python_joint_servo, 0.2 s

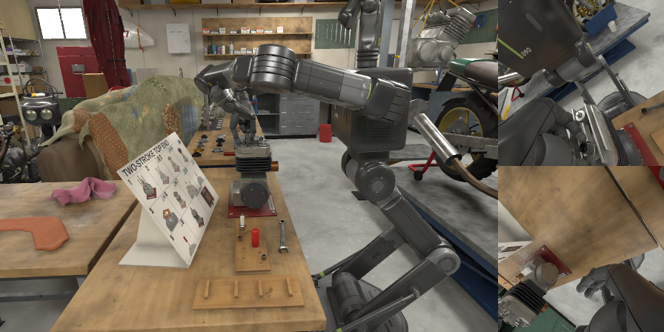R joints 104 71 -110 82 -32 88 -101, 412 -303 264, -26 97 0, 2 1 -100, 66, tips 15 6 124, 24 87 125, 6 88 126, -10 40 66, -21 39 59. L joints 109 19 -107 78 141 -99 -115, 410 72 255, 1 0 -100, 99 16 1, 9, tips 15 -30 125, 16 -64 125, 7 -43 74, -10 -40 65, -21 -39 59. Torso joints 295. Base. Camera 364 1035 499, 3 -94 -33, -100 -3 -2
right.servo_j([1.808, 1.234, -1.919, 1.426, -0.561, 1.541, -1.760])
right.gripper.move(0.066)
right.move_thumb(0.015, 0.006, 0.124)
right.move_index(0.024, 0.087, 0.125)
right.move_middle(0.006, 0.088, 0.126)
right.move_ring(-0.010, 0.040, 0.066)
right.move_little(-0.021, 0.039, 0.059)
left.servo_j([1.905, 0.333, -1.860, 1.358, 2.461, -1.730, -2.007])
left.gripper.move(0.009)
left.move_thumb(0.015, -0.030, 0.125)
left.move_index(0.016, -0.064, 0.125)
left.move_middle(0.007, -0.043, 0.074)
left.move_ring(-0.010, -0.040, 0.065)
left.move_little(-0.021, -0.039, 0.059)
torso.move(0.295)
base.move(0.000, 0.000, 0.000)

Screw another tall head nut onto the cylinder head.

right.servo_j([1.807, 1.235, -1.919, 1.425, -0.561, 1.541, -1.763])
right.move_thumb(0.014, 0.006, 0.125)
right.move_middle(0.006, 0.088, 0.125)
right.move_ring(-0.010, 0.040, 0.065)
left.servo_j([1.933, 0.503, -1.879, 1.511, 2.516, -1.413, -1.586])
left.move_index(0.016, -0.063, 0.125)
left.move_middle(0.006, -0.043, 0.074)
left.move_little(-0.021, -0.040, 0.059)
